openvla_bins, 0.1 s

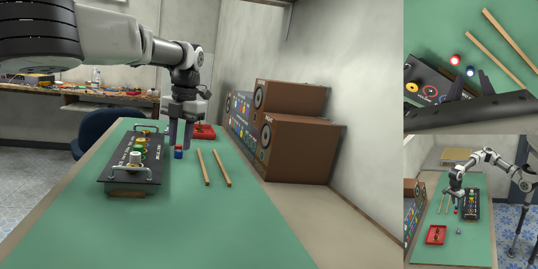R -60 23 669, -12 96 27, 86 23 -45, 35. Base. Camera 272, 12 -95 -27

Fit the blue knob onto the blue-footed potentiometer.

127 132 129 128 128 128 81 128 128 128
